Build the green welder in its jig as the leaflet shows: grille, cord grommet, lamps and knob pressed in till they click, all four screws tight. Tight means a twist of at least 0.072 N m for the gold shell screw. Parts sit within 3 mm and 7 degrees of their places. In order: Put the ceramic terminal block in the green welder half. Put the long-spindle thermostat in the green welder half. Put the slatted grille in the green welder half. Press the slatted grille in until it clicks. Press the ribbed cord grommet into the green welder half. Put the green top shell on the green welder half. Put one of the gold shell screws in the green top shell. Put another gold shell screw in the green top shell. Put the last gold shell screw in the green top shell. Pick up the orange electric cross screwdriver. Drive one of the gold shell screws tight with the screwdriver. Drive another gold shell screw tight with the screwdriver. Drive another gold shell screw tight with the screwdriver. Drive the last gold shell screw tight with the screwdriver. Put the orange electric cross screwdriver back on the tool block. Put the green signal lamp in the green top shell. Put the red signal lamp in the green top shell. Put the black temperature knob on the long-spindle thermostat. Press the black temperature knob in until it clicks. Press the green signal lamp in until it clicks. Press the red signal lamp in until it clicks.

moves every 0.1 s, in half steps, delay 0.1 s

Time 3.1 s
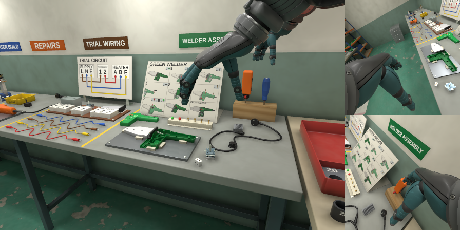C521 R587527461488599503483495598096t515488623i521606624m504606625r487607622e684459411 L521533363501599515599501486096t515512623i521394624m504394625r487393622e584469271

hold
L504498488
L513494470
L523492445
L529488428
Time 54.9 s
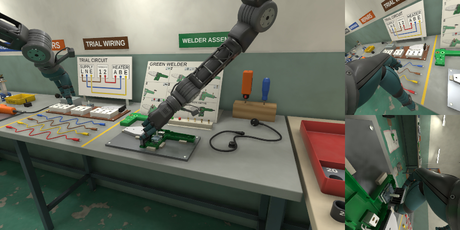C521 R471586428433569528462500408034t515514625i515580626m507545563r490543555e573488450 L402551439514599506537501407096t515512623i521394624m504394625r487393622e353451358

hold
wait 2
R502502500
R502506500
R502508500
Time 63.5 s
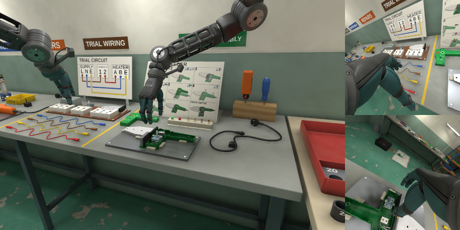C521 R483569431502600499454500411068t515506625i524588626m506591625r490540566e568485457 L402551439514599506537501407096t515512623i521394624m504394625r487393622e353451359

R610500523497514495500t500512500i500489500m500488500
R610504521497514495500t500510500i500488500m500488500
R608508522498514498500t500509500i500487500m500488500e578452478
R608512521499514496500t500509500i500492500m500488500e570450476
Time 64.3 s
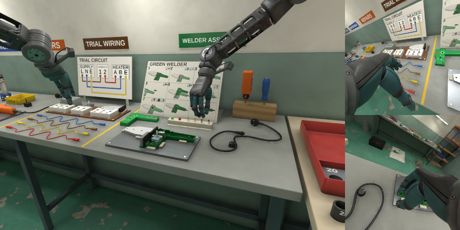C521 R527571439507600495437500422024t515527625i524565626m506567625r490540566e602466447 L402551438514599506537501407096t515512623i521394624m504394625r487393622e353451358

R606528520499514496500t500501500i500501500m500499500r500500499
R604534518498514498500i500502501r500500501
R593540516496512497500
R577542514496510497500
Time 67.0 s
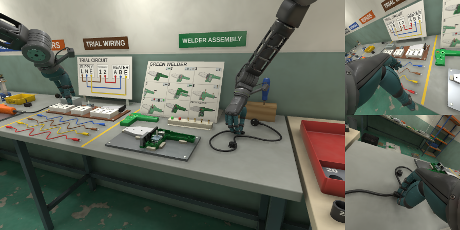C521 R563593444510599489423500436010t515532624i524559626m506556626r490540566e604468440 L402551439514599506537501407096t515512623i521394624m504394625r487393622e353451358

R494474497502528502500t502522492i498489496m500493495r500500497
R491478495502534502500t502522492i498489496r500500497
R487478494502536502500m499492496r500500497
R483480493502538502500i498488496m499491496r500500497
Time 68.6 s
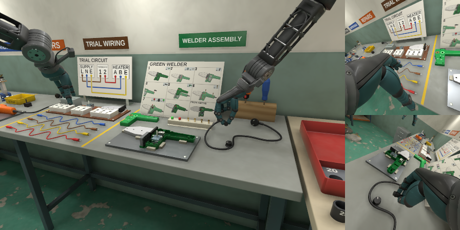C521 R547580437498600492406501535006t514537624i524557625m507558625r490543556e617456421 L402551439514599506537501407096t515512623i521394624m504394625r487393622e353451358

R474494488502538500500
R476496488502538498500
R477496490502538498500
R475496490502538498500
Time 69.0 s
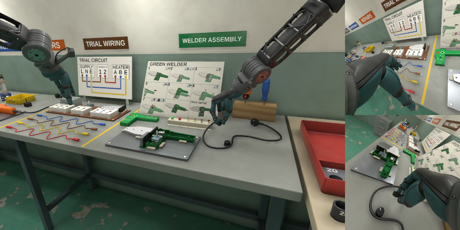C521 R542579435496600494419500559006t515536624i525557626m507557625r490543556e615460406 L402551439514599506537501407096t515512623i521394624m504394625r487393622e353451358

R475496490502538498500
R475498490502538498500
R475500490502536498500
R473500490503536496500
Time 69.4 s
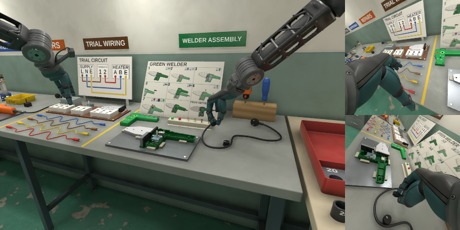C521 R537578433496600497439500579006t515536624i525557626m507557625r490543556e610464390 L402551439514599506537501407096t515512623i521394624m504394625r487393622e353451358

R473500492503538496500
R473500490502538498500t506522491m498490495
R475502490502538498500
R475502490500538498500
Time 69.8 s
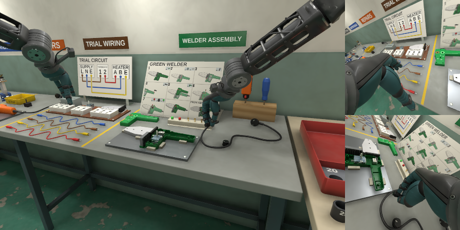C521 R531579431497600499463500593006t515536624i525558626m507557625r490543556e599468374 L402551439513599506537501407096t515512623i521394624m504394625r487393622e353451358

R475504490500538498500
R475506490501536496500t504522491i496486494m500492496
R475508490501536496500
R475508492500538498500m499493497
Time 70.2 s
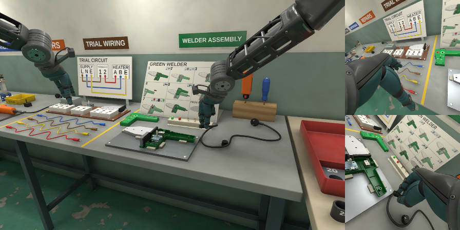C521 R527580429499600499490500599005t516537624i524558626m506556624r490543556e584472361 L402551438513599506537501407096t515512623i521394624m504394625r487393622e353451358

R477510490500538498500e426512467
R481514491500536498500e431514477
R483518495500536498500e445518492
R486520496500536498500e463522506
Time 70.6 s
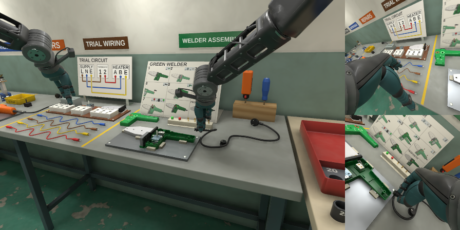C521 R522582427500600500518500598005t516537624i523558626m505555624r490543556e568474354 L402551439513599506537501407096t515512623i521394624m504394625r487393622e353451358

R490520497501532496500e478524515
R494520497500522498500e485522516
R496518499500514500500t503522492i498485494m500494498e492516515
R500512500e497510510
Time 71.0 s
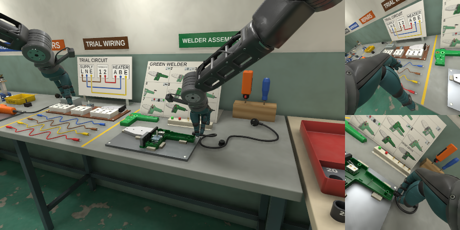C521 R520587426502600500537500593005t516537624i523558626m505555624r490543556e562479356 L402551439513599506537501407096t515512623i521394624m504394625r487393622e353451358

Re499504504
hold
hold
R500500500498500498500e503504505
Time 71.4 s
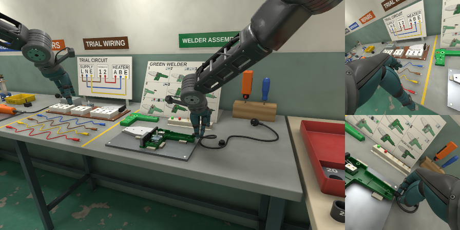C521 R521588426501600500539500592005t515537624i524558626m505556624r490543556e562480357 L402551439514599506537501407096t515512623i521394624m504394625r487393622e353451358

R500500500499502496500e507508509
R500500500499502496500e508508511
R502502500499500496500e508506511
R502502500499500496500e503506509
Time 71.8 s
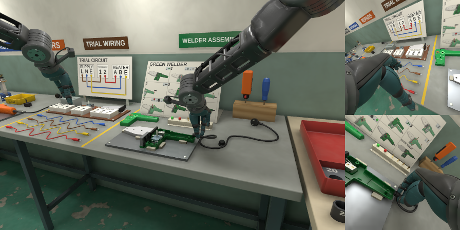C521 R521588426504600499540500592005t515537624i524558626m505556624r490543556e563481359 L402551439514599506537501407096t515512623i521394624m504394625r487393622e353451359

R500500500499502496500e497504504
R498500500497502495500t502521491i497485494e499504506
Re504506511
R500502500499500496500e508508511
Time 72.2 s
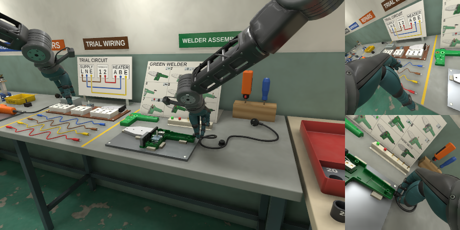C521 R521588426507600497541500591005t515537624i524558626m505556625r490543556e563483360 L402551438514599506537501407096t515512623i521394624m504394625r487393622e353451358

R500500498499502496500t503523491i497486495m500491495e506508511
R500500500499502496500
R500502500
R498504500498500498500
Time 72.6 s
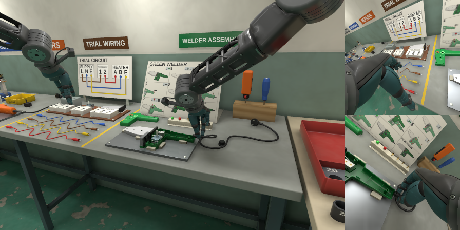C521 R521588426510599496541499591005t514537624i525558626m506556624r490543556e564484362 L402551439514599506537501407096t515512623i521394624m504394625r487393622e353451358

R498504502
R498504502
R498504502
R498506500
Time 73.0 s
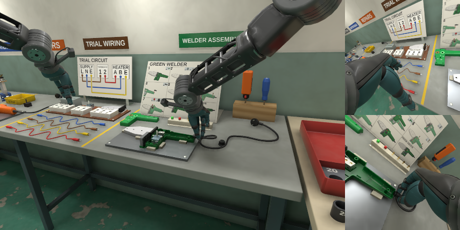C521 R521589426511599496541500591005t514537624i525557626m506556624r490543556e563485363 L402551439514599506537501407096t515512623i521394624m504394625r487393622e353451358

R500508500
hold
hold
hold
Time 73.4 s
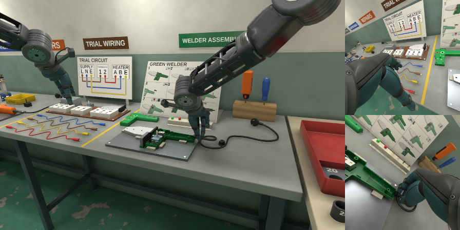C521 R521590427511599496541500591005t513537624i525557626m506556624r490543556e563485363 L402551439514599506537501407096t515512623i521394624m504394625r487393622e353451358

R498498498
R498492498
R500488500
R500488500
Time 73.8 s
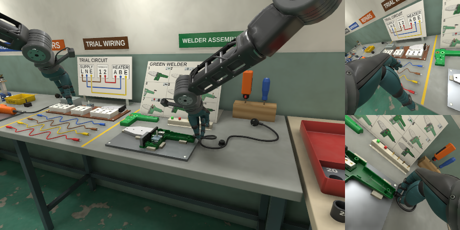C521 R521589426511599496541500591005t513537624i525557626m506556624r490543556e563485362 L402551439514599506537501407096t515512623i521394624m504394625r487393622e353451358

R500492500
hold
hold
hold
R500500500500502500500t505523491
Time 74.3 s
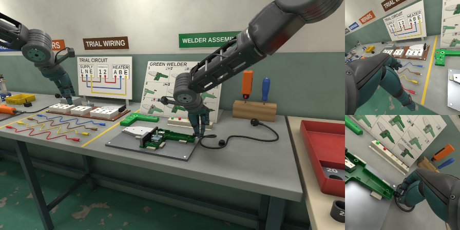C521 R521587426511599496541500591005t513537624i525557626m506556624r490543556e563484362 L402551439514599506537501407096t515512623i521394624m504394625r487393622e353451358

R500500500500504498500
Re497506506
R498502500498504498500e504508513
R500502500499504496500e506510515
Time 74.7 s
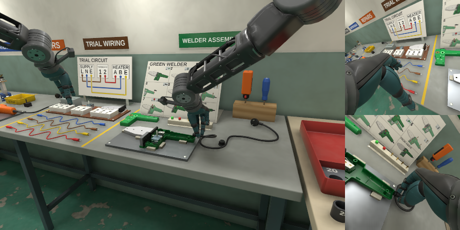C521 R521587426512599495543499590005t514537624i525557626m506556624r490543556e563484362 L402551438513599506537501407096t515512623i521394624m504394625r487393622e353451358

R500502502501504496500e504508513
R500502500500504498500
R500500500498504498500
R500500500498504498500
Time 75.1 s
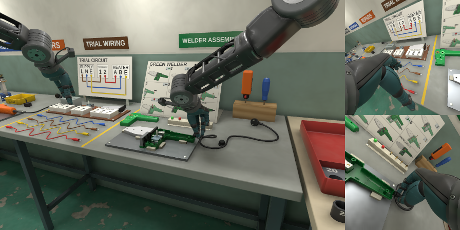C521 R521588426514599495546499589005t514537624i525557626m506556624r490543556e563486365 L402551439514599506537501407096t515512623i521394624m504394625r487393622e353451358

R500502500498504498500
R500502500500504498500e497506506
R498500502501504496500e502508512
R500500500e504508515
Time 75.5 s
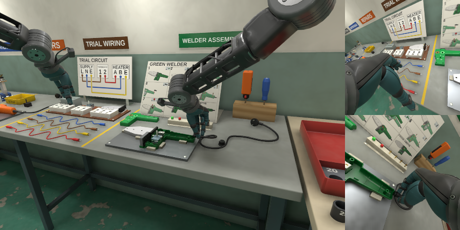C521 R521588426515599494549498587005t514537624i525557626m506556624r490543556e562487365 L402551439514599506537501407096t515512623i521394624m504394625r487393622e353451358

R500502500498504498500e504506513
R500502500498504498500
R500500500498504498500
R498500498498504498500
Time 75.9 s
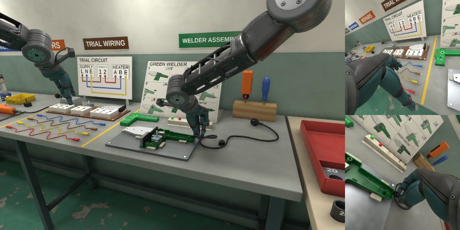C521 R521588426517598493551498586005t514537624i525557626m506556624r490543556e562488367 L402551439514599506537501407096t515512623i521394624m504394625r487393622e353451358

R498502500
R498504502500502498500
R498504502
R498504502
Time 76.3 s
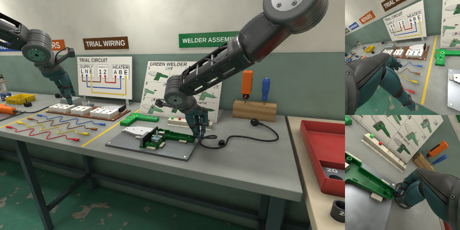C521 R521589426518598492553497585005t514537624i525557626m506556624r490543556e561489368 L402551439514599506537501407096t515512623i521394624m504394625r487393622e353451358

R500504502
R500506500t506523491m499490496e505506509
R500506500e508506511
R500504500e507504509
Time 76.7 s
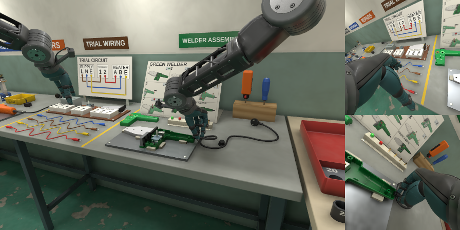C521 R520590426519598492553497585005t514537624i525557626m506556624r490543556e561489368 L402551438514599506537501407096t515512623i521394624m504394625r487393622e353451358

hold
Rt503523491
hold
Rt504528488i496484494m500488494
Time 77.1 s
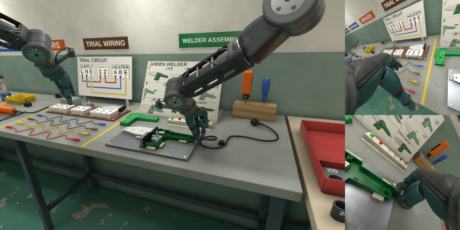C521 R520590426518598492553497585005t514537624i525557626m505556625r490543556e561490370 L402551439514599506537501407096t515512623i521394624m504394625r487393622e353451358

R500502500t507542476i494477489m499481489r500500501
R500504500t509547469i493473486m499478486
R500506500500498498500t509547469i493473486m498477486r500501500
R498510500499496496500
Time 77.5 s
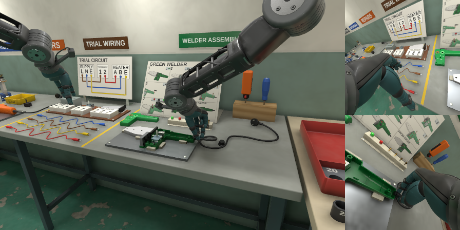C521 R521590426519598492553497585003t513539624i526557626m507556625r490543557e561490370 L402551439514599506537501407096t515512623i521394624m504394625r487393622e353451358

R500514500497496495500r500500499
R500518500497496495500
R500522500497496495500
R500524500496496497500t511547469i493472485e499514520
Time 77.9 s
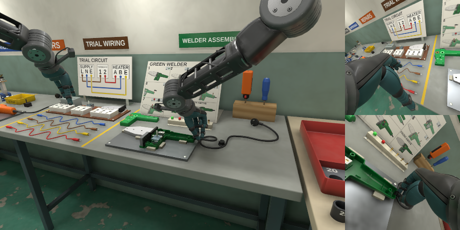C521 R520591426522597491550496586003t512539623i524557626m506556625r490543556e560491370 L402552438514599506537501407096t515512623i521394624m504394625r487393622e353451358

R502524500e503512521
R502524500498498500500e500510514
hold
hold
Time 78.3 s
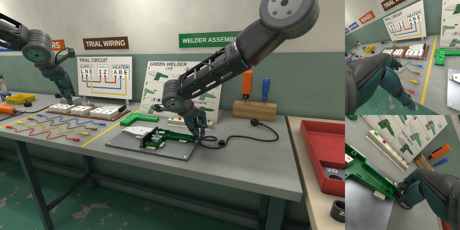C521 R520591426524597490549497587002t511539623i525557626m506556624r490543556e561492372 L402552438514599506537501407096t515512623i521394624m504394625r487393622e353451358

R502514498499500504500
R502506498501500506500
R502500498503498509500
R502496500503498507500
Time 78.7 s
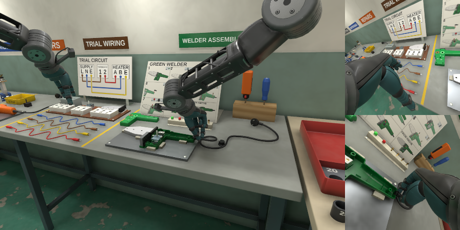C521 R520591426521597491550497587003t511539623i525557626m506556625r490543556e562491372 L402552439514599506537501407096t515512623i521394624m504394625r487393622e353451358

R502496500
R500496500500500502500
hold
hold
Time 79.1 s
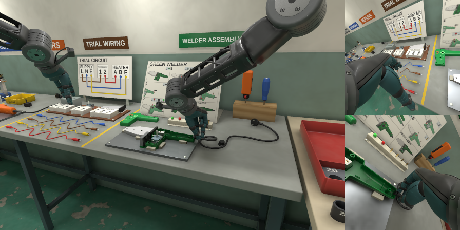C521 R521590426519598492549498587003t512539624i525557626m506556625r490543556e564490371 L402551439514599506537501407096t515512623i521394624m504394625r487393622e353451359

Rt510546471i493472486
Rt508535481i495480490m499484490r500499502
Rt505511495i498495497m500498497r500499505
Rt503492500i500506499m501508500r500498509
Rt503489501i499507499m501509501r500498508
Rt503488501i499507499m500509501r500499505
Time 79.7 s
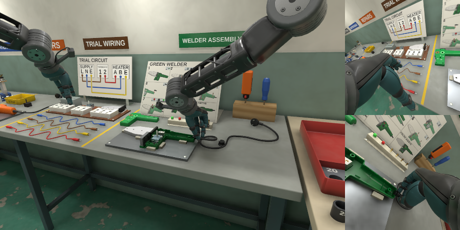C521 R521590426519598492549498587010t514536623i525561625m506561624r490541563e564490371 L402551438514599506537501407096t515512623i521394624m504394625r487393622e353451359

Rt501493501i499504500m500503501
Rt500499500i500501500
R500498500m500499500
R498486502
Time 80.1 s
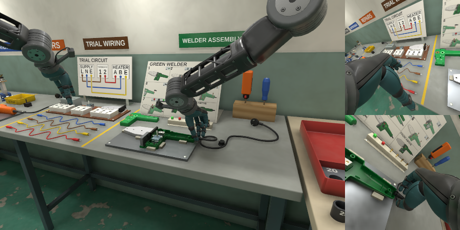C521 R521590426519598492549498587024t516527624i524566625m506566626r490540566e564490371 L402551439514599506537501407096t515512623i521394624m504394625r487393622e353451358

R496472501
R494466501
R495470503
R498482502
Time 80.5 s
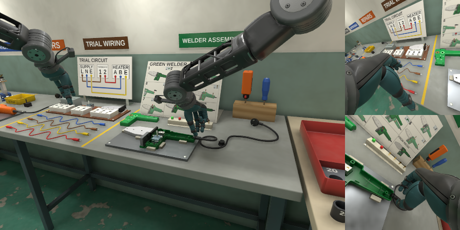C521 R519584427519598492549498587023t515528624i524566625m506565625r490540566e565489369 L402551439514599506537501407096t515512623i521394624m504394625r487393622e353451358

hold
R500500500
hold
R498498502t500493500i500506500m500507500
R491486509t500488500i500511500m500512500
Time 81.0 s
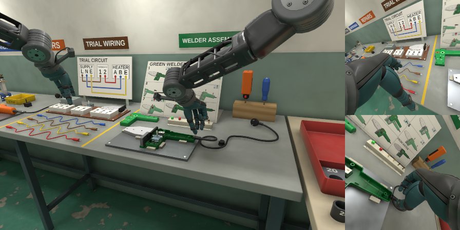C521 R519583427519598492549498587023t515528624i524566625m506565625r490540566e565488369 L402551439514599506537501407096t515512623i521394624m504394625r487393622e353451358

R479472521502498502500
R459466540503496505500
R445468558503496507500e474522524
R432474573503496509500e472534548
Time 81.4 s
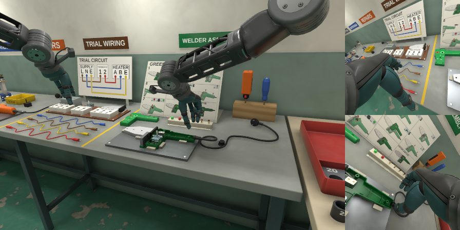C521 R513577433517598493548498588045t515517624i524577625m506577625r490540566e564489369 L402551438514599506537501407096t515512623i521394624m504394625r487393622e353451358

R429482578503496509500e473540569
R429490580503496507500e473542585
R427494580503496507500e464536577
R429498582503494509500e450528563
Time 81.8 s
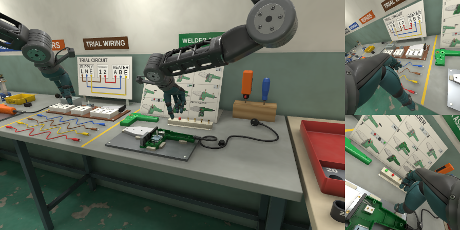C521 R498574450512599496545498589046t515516624i524577625m506577625r490540566e557497383 L402551438513599506537501407096t515512623i521394624m504394625r487393622e353451358

R427500582503494509500e443522556
R429504582503496509500
R429506582503496509500
R429510580503494509500
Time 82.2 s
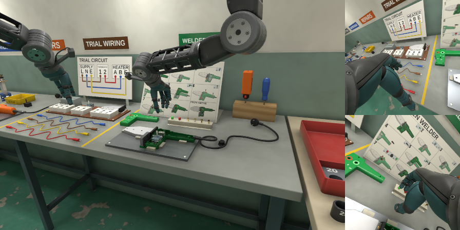C521 R483574468506600498542499591046t515516624i524577625m506577625r490540566e546502396 L402551439513599506537501407096t515512623i521394624m504394625r487393622e353451358

R427512580503494509500e446504579
R427518578503496509500e458498603
R431524579503496509500e462490616
R441532570503496507500e460482605
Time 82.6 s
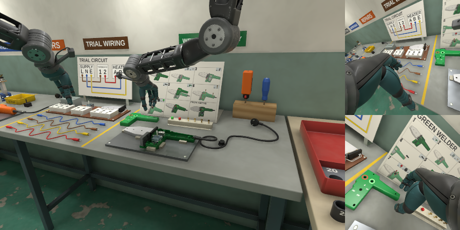C521 R467578485500600500539500592046t515516624i524577625m506577625r490540566e534503413 L402551439513599506537501407096t515512623i521394624m504394625r487393622e353451358

R451536557503496507500e456476586
R466536539501496506500e464478563
R480532523e475482543
R493520509e487490520
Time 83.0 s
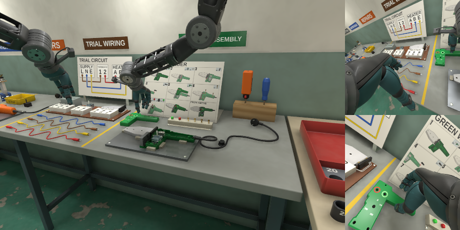C521 R458585496496600502536500593046t515516624i524577625m506577625r490540566e525499433 L402551439513599506537501407096t515512623i521394624m504394625r487393622e353451358

R498506502e497496506
hold
hold
hold
Re506496515
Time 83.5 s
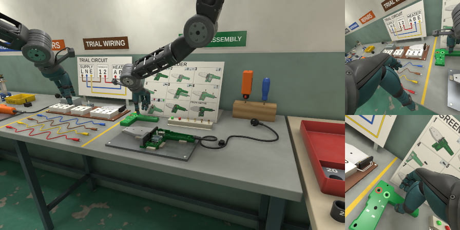C521 R457587497496600502536500593046t515516624i524577625m506577625r490540566e523498435 L402551439514599506537501407096t515512623i521394624m504394625r487393622e353451358

Re511492532
R500500502502500500500e510488540
Re508486540
R500500500e506484539
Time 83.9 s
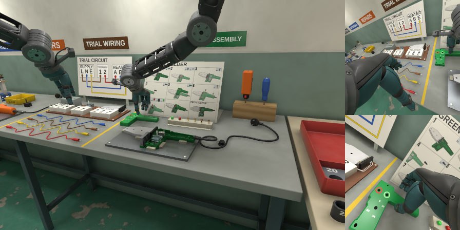C521 R457587497496600503536499593046t515516624i524577625m506577625r490540566e524496441 L402551439514599506537501407096t515512623i521394624m504394625r487393622e353451358

Re504482537
Re501480536
R500508500e492482527
R500524502e479490507
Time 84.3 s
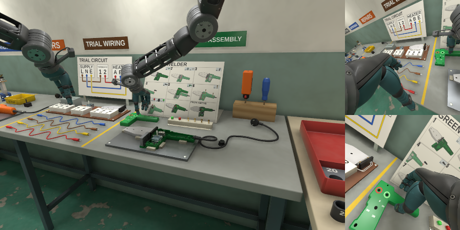C521 R457587497496600503536499593046t515516624i524577625m506577625r490540566e525493449 L402551439514599506537501407096t515512623i521394624m504394625r487393622e353451358

R498536500e469496489
R498538500e462496482
R498532500
R498522502
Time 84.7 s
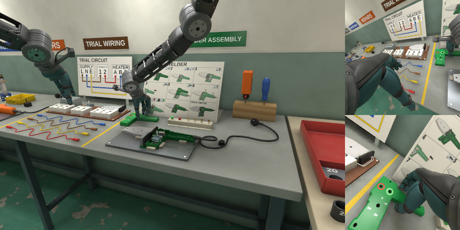C521 R457594497496600502536500593046t515516624i524577625m506577625r490540566e519491448 L402551438513599506537501407096t515512623i521394624m504394625r487393622e353451358

R498514500
hold
hold
hold
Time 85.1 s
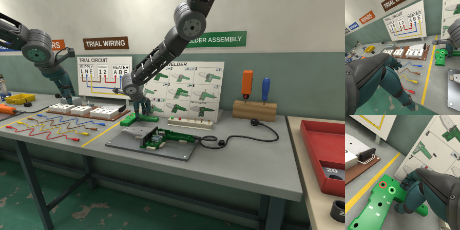C521 R456596497496600502536499593046t515516624i524577625m506577625r490540566e514490446 L402551439513599506537501407096t515512623i521394624m504394625r487393622e353451358

hold
Rt500505500i500496500m500495500
hold
Rt500505500i500496500m500495500
Rt500504500i500496500m500495500
Ri500496500m500495500
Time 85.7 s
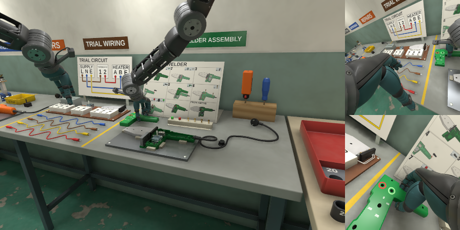C521 R456596497496600502536499593037t516521624i524573625m506573625r490540566e514490446 L402551439514599506537501407096t515512623i521394624m504394625r487393622e353451358

Rt499498500i500501500m500495500
Rt500508499i499498500m500497499r500500499
Rt501518496i499493499m500494498r500500497
Rt502527492i498488497m500490496
Rt502525493r500500497
